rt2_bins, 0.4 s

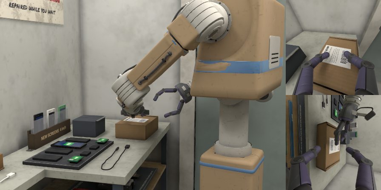R 370 -181 130, 68 51 -52, 55 11 83, 70, tips 0 -44 146, 0 43 147. L 478 -124 94, 45 -80 -39, -87 -49 -1, 38, tips 0 36 145, 0 -18 144. Base. Camera -312 1180 398, 49 -86 -14, -87 -50 0

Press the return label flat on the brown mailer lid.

0 128 128 128 128 127 128 115 128 128 128 128 128 128 134 129 113 128 128 129 201 128 120 129 128 127 129 128 128 128
